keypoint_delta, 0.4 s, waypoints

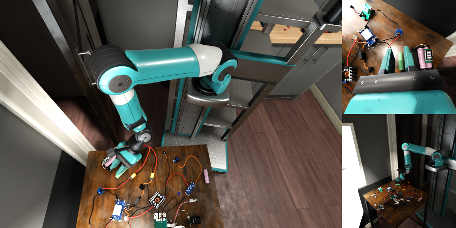R -164 711 175, -55 61 -57, -75 -5 66, 24. Camera 1462, 6 85 53, 100 -7 0

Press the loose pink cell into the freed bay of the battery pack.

R500404500
